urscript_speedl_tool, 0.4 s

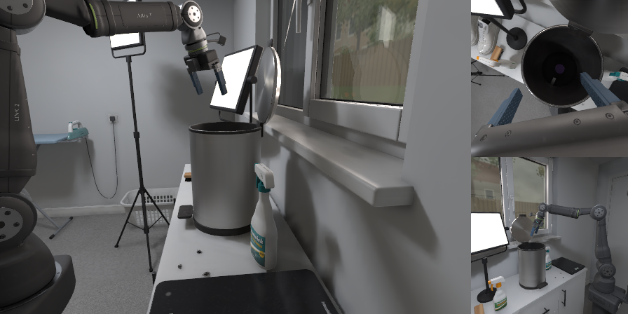R -80 5 896, 26 93 27, 72 0 -70, 110. Camera 1268, 0 25 97, 100 1 0

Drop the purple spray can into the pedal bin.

halt
